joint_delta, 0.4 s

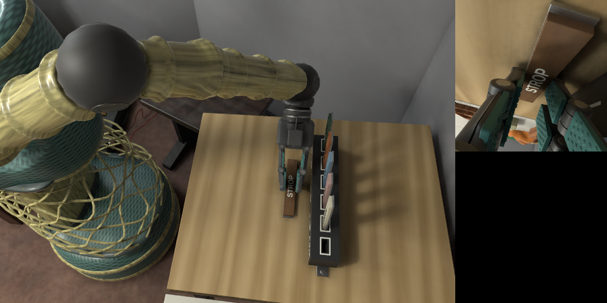R joints 127 1 35 93 -69 -88 -29, 764 -109 31, 3 -74 -67, 100 4 0, 24. Torso joints 470. Camera 768 -529 850, -18 50 -85, 98 20 -9

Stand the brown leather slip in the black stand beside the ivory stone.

R524515492525494510511476
